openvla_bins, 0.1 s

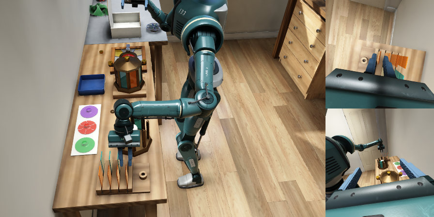R -149 -531 1503, 3 74 -68, -100 -3 -8, 110. L -136 199 1060, 0 94 33, -100 2 -4, 20. Base. Camera 1033, 0 -73 -69

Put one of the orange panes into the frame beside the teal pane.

128 128 128 128 128 128 255 128 130 130 128 128 128 47 128 128 128
